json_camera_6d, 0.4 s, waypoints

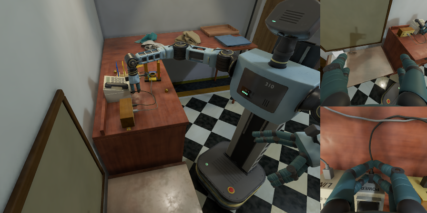R -162 -103 1118, 2 73 68, 30 65 -70, 0, tips 18 -4 130, 19 5 131, -19 5 130, -19 -18 130. L 296 141 471, -81 36 47, 9 -71 70, 112, tips 19 66 131, 19 -66 131, -19 -66 131, -19 66 131. Base. Camera 715, -2 -74 -67
{"right": {"position": [-0.162, -0.103, 1.118], "rotation": [0.954, -0.218, 0.204, 0.298, 0.649, -0.699], "gripper": 0.000, "thumb": [0.018, -0.004, 0.130], "index": [0.019, 0.005, 0.131], "middle": [-0.019, 0.005, 0.130], "ring": [-0.019, -0.018, 0.130]}, "left": {"position": [0.296, 0.141, 0.471], "rotation": [-0.582, -0.608, -0.539, 0.095, -0.710, 0.698], "gripper": 0.112, "thumb": [0.019, 0.066, 0.131], "index": [0.019, -0.066, 0.131], "middle": [-0.019, -0.066, 0.131], "ring": [-0.019, 0.066, 0.131]}, "base": [0.000, 0.000, 0.000]}

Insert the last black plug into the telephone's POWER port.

{"right": {"position": [-0.165, -0.105, 1.121], "rotation": [0.954, -0.218, 0.206, 0.299, 0.650, -0.699], "gripper": 0.013, "thumb": [0.018, -0.022, 0.130], "index": [0.019, 0.021, 0.130], "middle": [-0.019, 0.022, 0.130], "ring": [-0.019, -0.023, 0.130]}, "left": {"position": [0.297, 0.142, 0.470], "rotation": [-0.581, -0.609, -0.540, 0.095, -0.710, 0.698], "gripper": 0.112, "thumb": [0.019, 0.066, 0.131], "index": [0.019, -0.066, 0.131], "middle": [-0.019, -0.066, 0.131], "ring": [-0.019, 0.066, 0.131]}, "base": [0.000, 0.000, 0.000]}
